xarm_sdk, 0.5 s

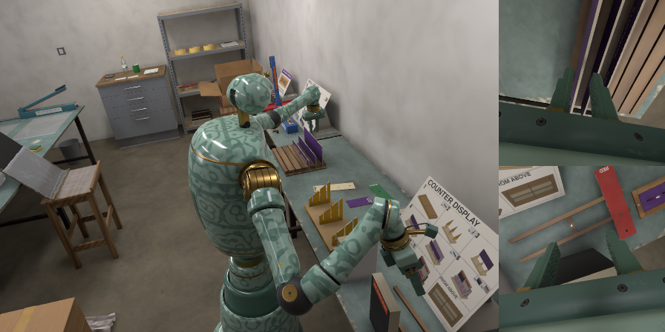R 381 -526 203, 30 -26 -92, -21 -96 21, 60. L 507 604 146, 0 1 -100, -100 -1 0, 22. Base. Camera -50 -1082 933, 9 87 -48, 98 -17 -13
right.set_servo_cartesian([380.8, -526.0, 203.1, 167.3, -20.2, -7.8])
right.set_gripper_position(464)
left.set_servo_cartesian([506.7, 604.1, 146.1, 179.8, 0.3, -89.5])
left.set_gripper_position(173)
base.move(0.0, 0.0, 0.0)

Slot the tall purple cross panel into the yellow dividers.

right.set_servo_cartesian([380.7, -525.9, 203.2, 167.3, -20.2, -7.7])
left.set_servo_cartesian([504.5, 602.8, 95.3, 179.3, 0.1, -89.5])
